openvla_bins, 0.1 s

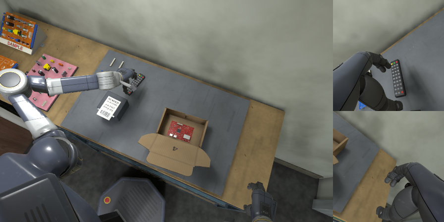R 295 309 755, 5 26 96, 39 -89 22, 52, tips 15 13 125, 24 80 125, 7 80 125, -10 41 66, -22 39 60. L -182 -132 1059, 0 38 92, -37 86 -36, 74, tips 15 -2 125, 24 -91 126, 7 -91 125, -10 -40 66, -21 -39 60. Base. Camera 1949, 0 -38 -93

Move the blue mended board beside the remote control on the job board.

128 128 128 128 128 128 138 128 128 128 128 128 128 128 128 128 128 128 128 128 128 128 114 118 132 129 128 129 196 128 128 128 128 128 128 128 128 128 128 128 128 128 128 128 128 128 128
